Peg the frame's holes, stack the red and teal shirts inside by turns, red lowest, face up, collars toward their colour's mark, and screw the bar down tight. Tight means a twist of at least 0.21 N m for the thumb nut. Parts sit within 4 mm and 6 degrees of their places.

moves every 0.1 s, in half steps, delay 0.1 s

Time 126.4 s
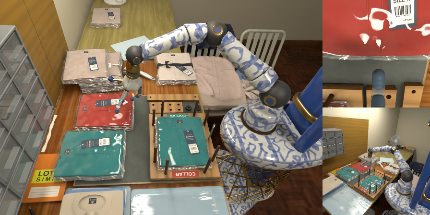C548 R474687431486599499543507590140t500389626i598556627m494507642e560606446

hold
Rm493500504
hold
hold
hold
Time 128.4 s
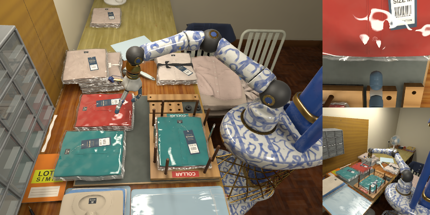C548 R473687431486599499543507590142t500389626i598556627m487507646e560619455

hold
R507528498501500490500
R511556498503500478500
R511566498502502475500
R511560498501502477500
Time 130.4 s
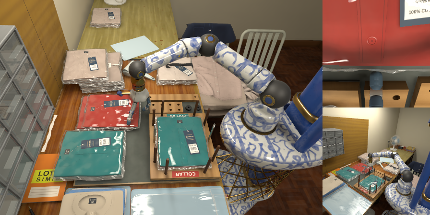C548 R486704431503600502544497590140t500388626i594554630m487507646e559625457

hold
R502504501
R501500498497502503500
R501496498497502514500
R499502497495502526500t500501500i506502495e538492538
R496508494494502536500t500499499i506502495
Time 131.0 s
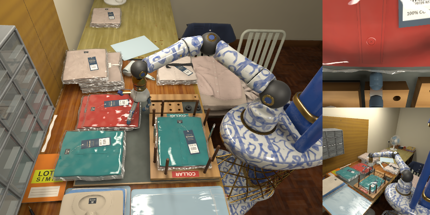C548 R486703431500600502544498590139t500389627i592554631m487507646e561623459

R494508494496502543500
R491506495495502545500i503502497e548494540
R486504497496500543500e543502536
R482504498496500541500e535508529
R478500497496500537500i501501499
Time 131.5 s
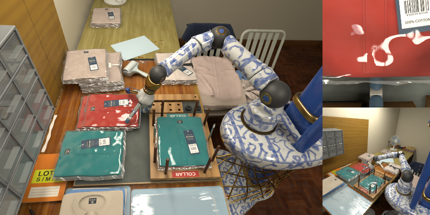C548 R483705430461592499542519589142t500388626i597556628m487507646e573622469

R475496498496500530500
R485484499498500525500
R494468500499500521500
R500452500499500523500e531504521
R500444500498500529500e538514526
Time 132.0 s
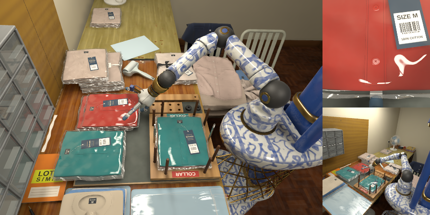C548 R477701429437578497535531588142t500388626i598557626m486508647e579624474

R497442501498500537500e544534532
R496446501499498540500m501500500e542552531
R496466501499500527500
R498488499
Rm502499499
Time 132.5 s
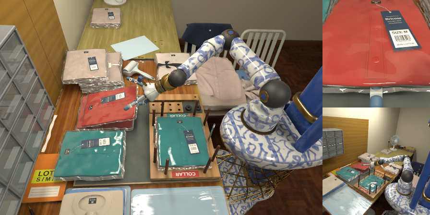C548 R476687429418557496524540588142t500388626i598557627m486508647e589632480

Rm502499498
Rm503498498
hold
Rt500506505i495497505m501499499
Rt500518514i483490514m500499500
Rt500528518i482489515m499500501
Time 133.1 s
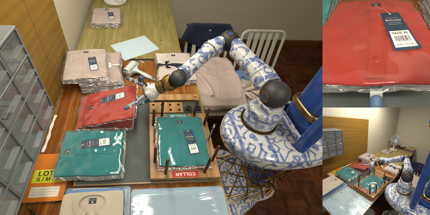C548 R476687429417556497524541588142t500389627i597556627m488507646e589632481

Rt500524514i481489513m498501502
Rt500530512i480488511m498501502
Rt500530508i479488509m499501501
Rt500525505i479488507m501500500
Rt500517501i478488505m503499498
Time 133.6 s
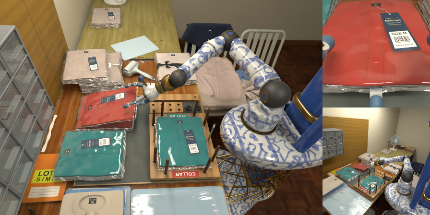C548 R476687429417556497524541588087t500437651i564537649m485509648e589632481

Rt500514498i482490502m505498496
Rt500514497i486492500m506497495
Rt500514496i491494499m505498496
Rt500510497i492495498m502499498
Ri493496498m499500501
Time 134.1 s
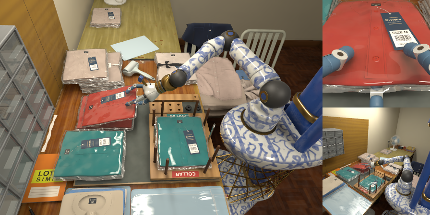C548 R476687429417556497524541588050t500461648i541524651m490507644e589632481

R500498500499500502500t500502499i493496497m496501504
R498490499499498510500i494496497m495501505
R496480501499498521500i495497497m495501504
R496484501499500516500m497501503
Rm501500500
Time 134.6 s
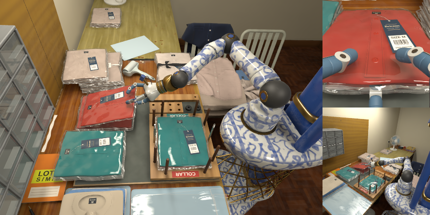C548 R476684429413548496519543588045t500464647i531518647m483509649e591637482

Rm506499496
Rm506499496
Rt500502500i499500501m502502497
Rt500504500i497499500m512494495
Rm518489489
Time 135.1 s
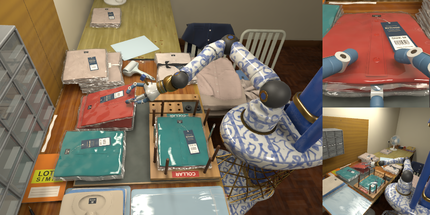C548 R475684429412547496519544588041t500465647i530518647m486510647e592639482

Rt500502500m516489489
Ri498499500
Rt500503499i497499500
Rt500504500i495500501
Rt500506499i494500500
Rt500507499i494501500
Ri494502499
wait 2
R502454501501500490500
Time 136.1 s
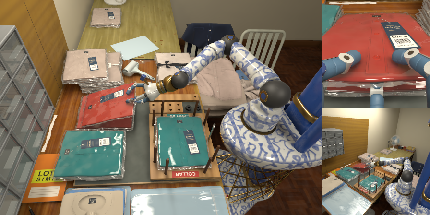C548 R475684429412547495519544588031t500469647i527516647m494505643e592639482

R502410501503500480500e495360473
R503396499503500473500e500340456
R500396500501500473500e506354445
R501394498501500473500e508384446
R503394499501500473500e503420454
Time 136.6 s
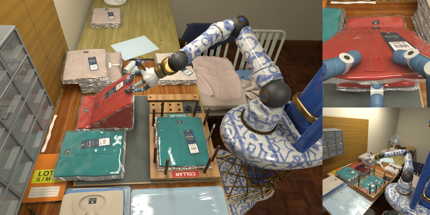C548 R476667429420560497525539588031t500469647i527516647m494505642e592608474

R503394497500500475500e495450465
R506394496502498475500e487468470
R513394492501494477500
R521394488501492479500
R527394488502488482500
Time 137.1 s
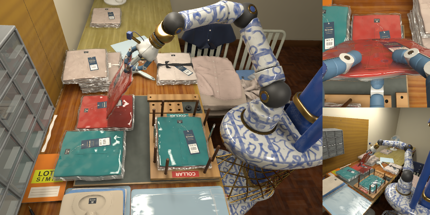C548 R477635428437578496533530590030t500470647i528516648m495504641e590594464

R536396483501484484500
R548406476503474484500
R560420466505460487500
R570448456503446491500
R576476452502438494500
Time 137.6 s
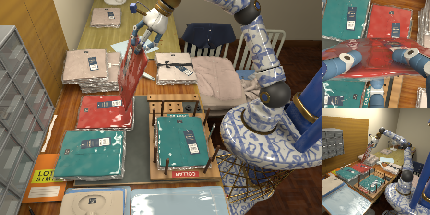C548 R488610422450586488520524595030t500470647i528516648m495504641e589587457

R578494451501434496500
R579502449501432496500
R578504446499430497500
R578504446499430497500
R578504446501432496500
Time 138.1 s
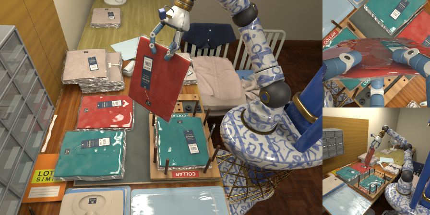C548 R509604407468588465463522590030t500470647i528516648m495504641e589593463

R578504446501432496500
R578504446501430498500
R572504451501436498500
R545504469501460498500
hold
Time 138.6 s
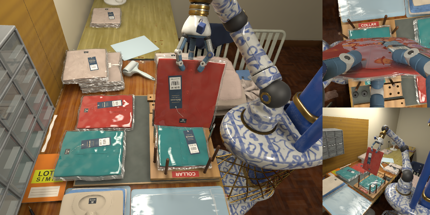C548 R533604390498589454413521545030t500470647i528516648m495504641e581599462

hold
R499500502499500497500
R500500500
R499506496
R502540482501504498500
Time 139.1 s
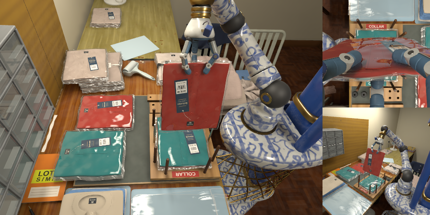C548 R535605388502589454411523539030t500470647i528516648m495504641e579600462

R505576468
R503598473
R502604488
R501598485498502499500
R502584475496502499500
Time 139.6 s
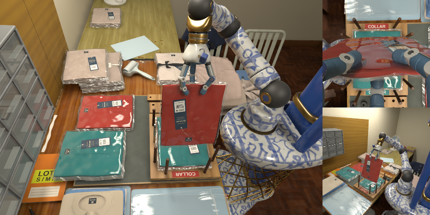C548 R535625383502589454412523541030t500470647i528516648m495504641e578609467

R503562472492500499500
R503546480487500500500
R497540520479500499500
R496542562473500497500
R495548583472500497500
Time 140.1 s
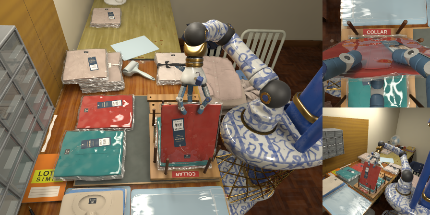C548 R536641378503585448412527539030t500470647i528516648m495504641e579622473

R493556582473500497500
R493564576473500497500
R495572570473500497500
R496578562475500498500
R494582553475500498500e559566507
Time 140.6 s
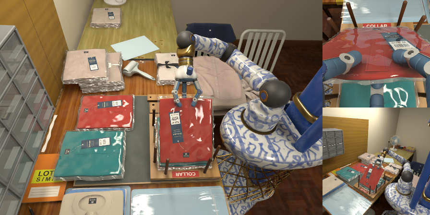C548 R534658400504566425413539530030t500470647i528516647m495504642e595653483

R496580543477500499500e554534508
R497574533479500499500e543524504
R499570523482500498500e531514502
R499564516484500499500e520504503
R499538510492500499500
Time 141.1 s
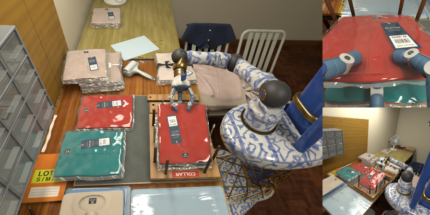C548 R534679410505546412413546519030t500470647i528516647m493505643e608666484

R499512504
hold
hold
Rt500496500i505503500m502498498
Rt500474501i519511501m501500500
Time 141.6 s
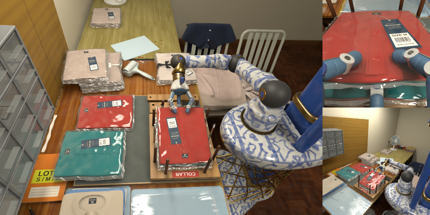C548 R534684411505543410413547517031t500470647i528516647m493505643e609667484

Rt500474502i521512502m501500500
Rt500472500i521512500
Rt500471495i521512497
Rt500470492i521512496m500499500
Rt500475493i521512494
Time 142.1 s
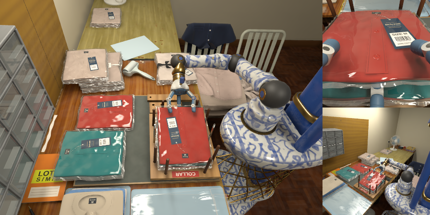C548 R534684411505543410413547518074t500435647i553530648m493506644e609666484

Rt500484494i520512491
Rt500488496i519511490m501500499
Rt500490496i515509492
Rt500491496i510506494
Rt500491495i507504495
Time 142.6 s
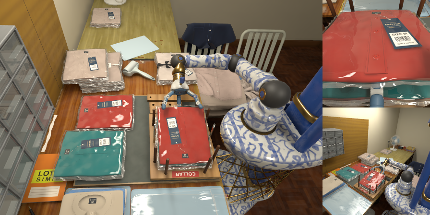C548 R534684411505543410413547518118t500404638i583548637m492506644e609666484

Rt500492495i507504495
R500504500510500501500t500493496
R501512498530498504500t500494496i505503497
R501520496547498505500t500494496i505503497
R501522496551500507500t500496496i505503496
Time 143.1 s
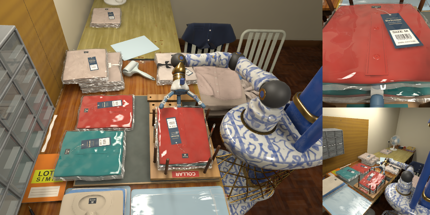C548 R534685412505552415413544522134t500392631i593553631m493506643e608662485

R501518498542500506500
R500508500522500503500t500500499
Rt500503501i502501498
hold
hold
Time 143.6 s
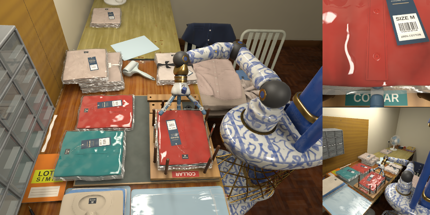C548 R534690412503575434411533533138t500389627i596555629m493506643e606649486

Ri500500499
hold
hold
hold
R501508498525500502500
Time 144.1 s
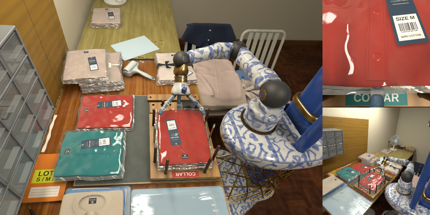C548 R534690412503575433411533533137t500391628i597556628m493506643e606649486

R501518498548500502500
R501520498556500502500
R499518502554500504500
R499512516537500504500
R498504531516500503500
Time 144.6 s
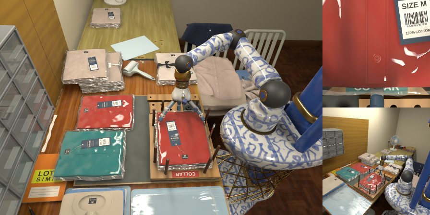C548 R534694412502592462411519542136t500391628i596555628m493506643e597630483

R498498537506500500500
R497494533504500499500
R499474516508500501500
R500452500515500501500t500498499e491462489
R500442487516500501500t500498498
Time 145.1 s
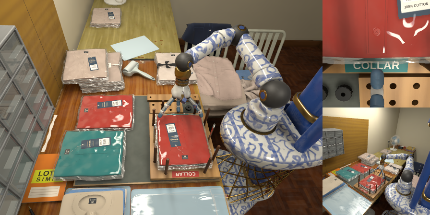C548 R533693421501597476411512544136t500391628i596555628m493506643e598625483

R499444485516500501500i502501498
R501464490t500499499
hold
hold
Ri501501499
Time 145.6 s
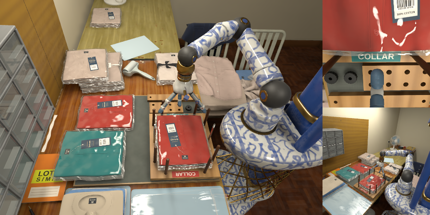C548 R533682418500599487411506545138t500389626i597555628m493506643e595615479

hold
hold
R500456500
R495414496500502500500
R474414478500518500500
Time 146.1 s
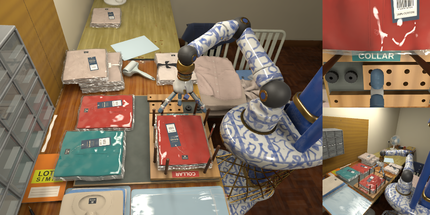C548 R533678418500599486411507545139t500389627i598556627m493506643e596614478

R447436458501538498500
R422466437501556498500
R409490426500566500500
R404500423501570503500e418472425
R403502420501572503500
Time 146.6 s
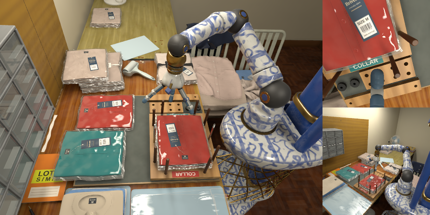C548 R517664406496599487435507575139t500389627i598556627m493506643e583601465

R403502420499572504500
R401502419499570504500
R402502422501570504500
R402504422501570504500
R404510423501570503500
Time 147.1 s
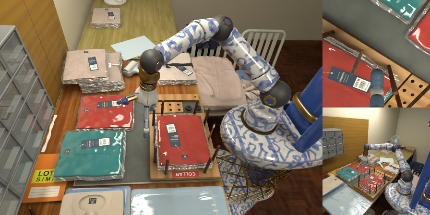C548 R493664387490599492489507599139t500389627i598556627m493506643e560598440

R411524427501564503500
R436552446501546504500
R462578470501528504500
R482592492
R494592498499504502500
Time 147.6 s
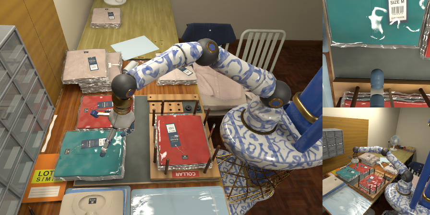C548 R470675370486599500544506590139t500389627i598556627m493506643e546609415

R499556502
hold
hold
hold
R500500500m494502504
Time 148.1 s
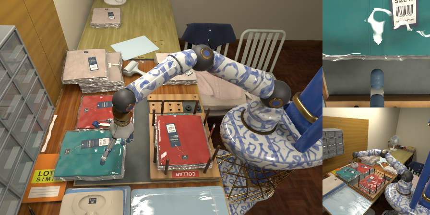C548 R469687370486599500545507589139t500389627i598556627m493506643e544614416

hold
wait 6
Rm499500500
hold
hold
R506526500501500490500
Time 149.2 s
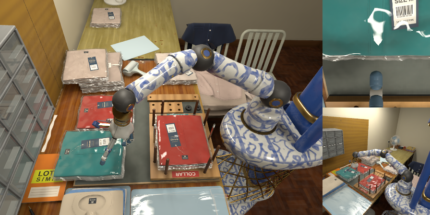C548 R469687370486599500545507589142t500389627i598556627m487507647e544614416

R513554500503500480500
R513566500502500475500
R513562500501500477500
R508548503501500485500
R504530501
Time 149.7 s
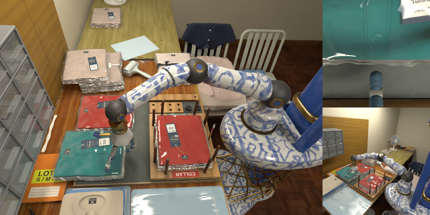C548 R472700370502600501545499589142t500389627i598556627m487507647e540625410

R502514501
hold
R509504499i498499502
R520504498i497499503
R524502498i496499503
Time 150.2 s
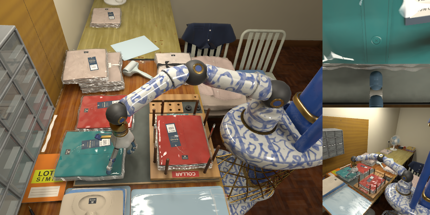C548 R474704370503600501545498589142t500388626i599556626m487507647e539626411

R525502500t500502502i495499504
R525502500i494499504
R525504500
R526504498
R524504498e503498516
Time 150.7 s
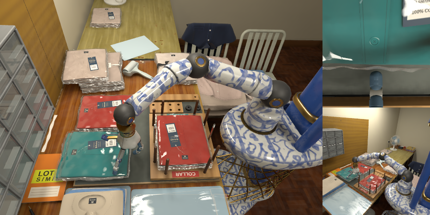C548 R480704369503600501545498589142t500388626i595556628m487507647e541622416

R515504499499500496500e501506511
hold
hold
hold
R503500499498500506500
R499496497497502516500
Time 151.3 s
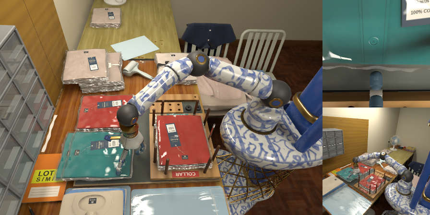C548 R482704369503600502545497589142t500388626i594556629m487507647e542621418

R496500499497502528500
R494508498498502537500t500499499i507501495
R492510497496502543500i507501496
R491506497495502545500i505501496
R487502500498500544500
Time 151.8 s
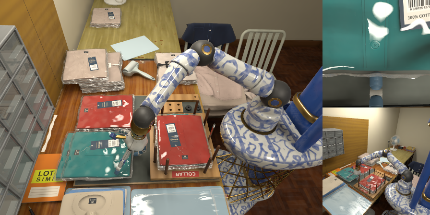C548 R481705368479598501546509589142t500389627i596556628m487507647e546612423

R482502498498500542500i499500500e513472492
R475500498497500535500
R475494500498500529500i501501499
R485478499499500523500
R496464499498500518500
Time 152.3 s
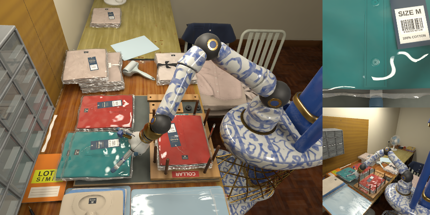C548 R474704368443582499538528588142t500388626i596555628m486508647e549605422

R498448499499500521500
R496438501500500525500m501500499
R496438501499500534500m502500499e516480516
R496444501498500537500e508494520
R496464501498500525500m502500499e502500511
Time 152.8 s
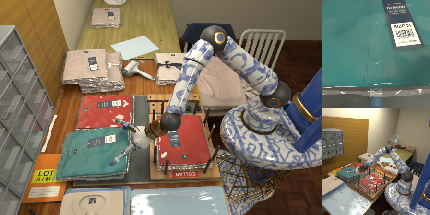C548 R472690368426567498530537588142t500388626i598556627m486508647e553599424

Rm502499499
R500500500
R500500500502500501500m501498499
Rm500497500
Rt500504504i496498504
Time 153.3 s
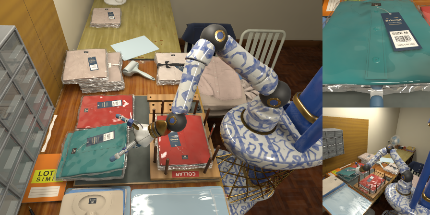C548 R472685368419558497526540588142t500388626i598556627m487508646e554599425

Rt500516513i485492513m500498501
Rt500527518i481490515m500500501
Rt500522514i481489514m501502501
Rt500530513i480488511m502503499
Rt500529509i479488509m503503498
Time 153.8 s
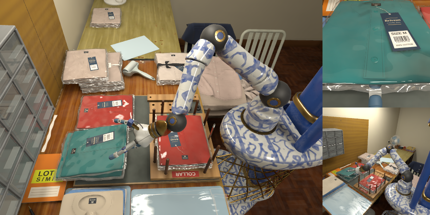C548 R472685368419558498526540588116t500412643i581547641m486507648e554599425

Rt500524506i479488508m503502497
Rt500516502i478488505m502500497
Rt500513500i482489503m501497498
Rt500513498i487492501m499495499
Rt500512497i490494499m497494501
